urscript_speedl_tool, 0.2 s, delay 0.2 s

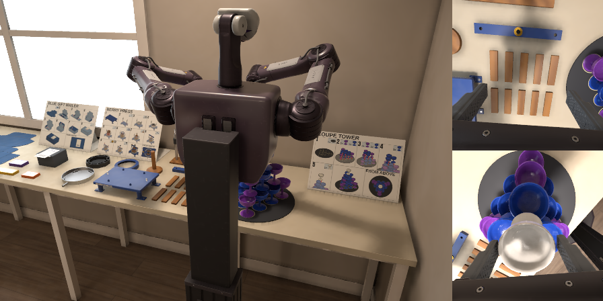R 134 554 1385, 0 100 0, 36 0 -93, 80. L -168 612 1560, 0 100 0, 94 0 -33, 110. Base. Camera 877, 0 41 91, 100 1 0

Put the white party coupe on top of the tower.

speedl(in_tool([0.052, 0.087, -0.107, 0.00, 0.00, 0.00]), a=5) # right
rq_move(1) # right
speedl(in_tool([-0.001, -0.002, 0.000, 0.00, 0.00, 0.00]), a=5) # left
rq_move(0) # left
set_base([0.000, 0.000, 0.00])
